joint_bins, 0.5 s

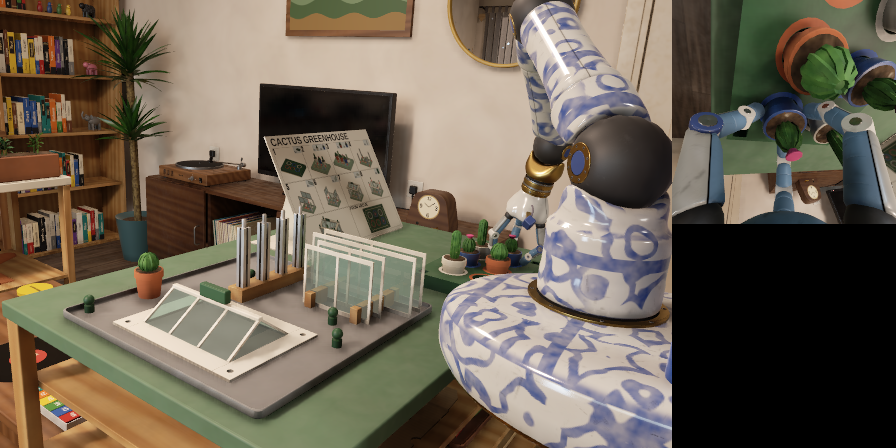R joints 46 51 -28 95 56 39 -98, 324 -480 56, 25 -10 -96, 95 -16 26, 49, tips 0 -33 146, 29 17 146, -27 15 146. Torso joints 589. Base. Camera -59 727 410, 56 -79 -25, -80 -59 6

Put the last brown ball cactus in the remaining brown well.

122 115 119 129 116 139 140 108 128 125 128 131 130 128 124 131 128 128 128 128 128
